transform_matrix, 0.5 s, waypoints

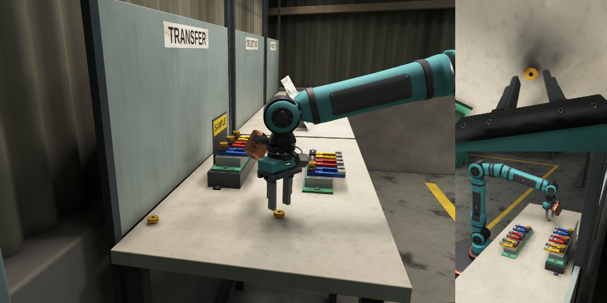R 643 -128 41, 0 0 -100, 85 53 0, 42. Base. Camera 869 699 406, -11 -96 -26, -99 12 -2
matrix: -0.534 0.845 -0.001 0.643 0.845 0.534 -0.003 -0.128 -0.002 -0.002 -1.000 0.041; gripper: 0.042
base: 0.000 0.000 0.000

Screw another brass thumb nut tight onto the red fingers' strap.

matrix: -0.535 0.845 -0.003 0.643 0.845 0.535 -0.003 -0.130 -0.001 -0.004 -1.000 0.015
